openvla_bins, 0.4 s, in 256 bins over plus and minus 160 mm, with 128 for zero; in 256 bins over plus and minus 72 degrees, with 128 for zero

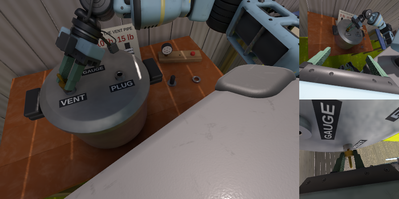R -215 -45 366, -48 85 21, 78 53 -34, 26. L -279 112 1, 24 -26 94, 95 -14 -28, 110. Base. Head -36 57. Camera 539, 0 -54 -84

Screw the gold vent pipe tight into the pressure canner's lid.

128 130 132 128 128 128 0 128 128 128 128 128 128 255 128 128 128 128 128
